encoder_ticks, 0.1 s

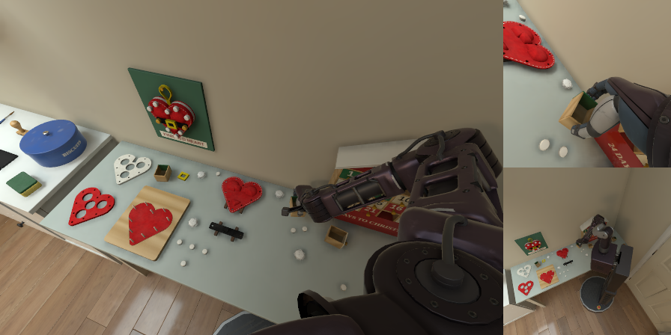R joints 63 68 -121 111 2 -56 122, 378 -331 865, 2 -1 -100, 89 -45 2, 51, tips 13 8 104, 20 71 105, 5 71 105, -8 35 48, -18 34 43. Torso joints 807. Base. Head -26 52. Camera 119 -36 1521, 56 -27 -79, -44 -90 0
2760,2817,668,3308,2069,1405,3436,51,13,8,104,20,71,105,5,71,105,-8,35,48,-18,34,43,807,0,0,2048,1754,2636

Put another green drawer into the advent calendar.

2793,2845,647,3417,1995,1397,3350,36,14,26,102,19,62,104,5,61,103,-9,35,47,-18,34,43,807,0,0,2048,1755,2635
